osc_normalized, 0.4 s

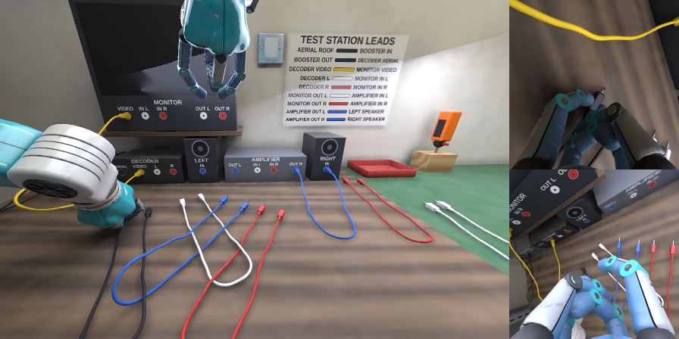R 478 71 1084, 60 26 -76, -69 -30 -65, 0, tips 0 17 97, 15 0 123, 0 -16 71, -15 0 123. L 480 291 834, 55 33 -76, 65 39 65, 0, tips 0 -17 96, 10 0 122, 0 16 70, -10 0 122. Base. Head 0 20. Camera 170 0 1059, 94 0 -35, 0 -100 0

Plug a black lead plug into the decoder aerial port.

[0.000, 0.000, 0.000, 0.000, 0.000, 0.000, 1.00, 0.000, 0.000, 0.000, 0.000, 0.000, 0.000, 0.000, 0.000, 0.000, 0.000, 0.000, 0.000, -0.002, 0.001, 0.042, 0.000, 0.000, 0.000, 1.00, 0.000, 0.000, 0.000, -0.022, 0.000, -0.008, 0.000, 0.000, 0.000, 0.028, 0.000, -0.014, 0.000, 0.000, 0.000, 0.000, 0.000]
